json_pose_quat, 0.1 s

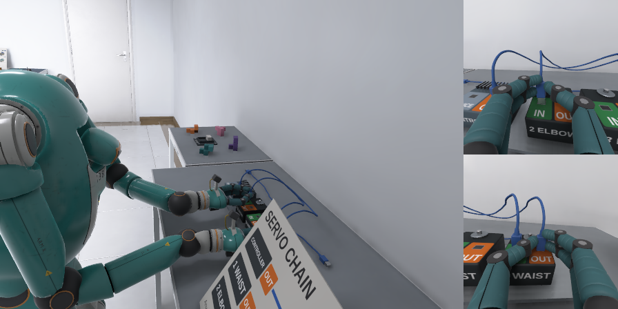R 589 -186 73, 100 -6 -2, -6 -99 15, 6, tips 0 -12 145, 12 10 145, -12 13 147. L 591 53 84, 99 16 -2, 16 -98 -7, 5, tips 0 13 145, 12 -6 145, -12 -12 147. Base. Camera 238 -882 582, 28 90 -34, 96 -28 5
{"right": {"position": [0.589, -0.186, 0.073], "rotation": [0.075, 0.712, 0.031, 0.698], "gripper": 0.006, "thumb": [0.000, -0.012, 0.145], "index": [0.012, 0.010, 0.145], "middle": [-0.012, 0.013, 0.147]}, "left": {"position": [0.591, 0.053, 0.084], "rotation": [0.083, -0.713, -0.032, -0.695], "gripper": 0.005, "thumb": [0.000, 0.013, 0.145], "index": [0.012, -0.006, 0.145], "middle": [-0.012, -0.012, 0.147]}, "base": [0.000, 0.000, 0.000]}

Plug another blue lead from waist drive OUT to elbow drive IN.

{"right": {"position": [0.590, -0.186, 0.072], "rotation": [0.074, 0.715, 0.031, 0.694], "gripper": 0.000, "thumb": [0.000, 0.006, 0.136], "index": [0.012, -0.002, 0.141], "middle": [-0.012, -0.003, 0.140]}, "left": {"position": [0.592, 0.053, 0.084], "rotation": [0.083, -0.714, -0.031, -0.694], "gripper": 0.000, "thumb": [0.000, -0.006, 0.136], "index": [0.012, 0.006, 0.140], "middle": [-0.012, 0.004, 0.140]}}
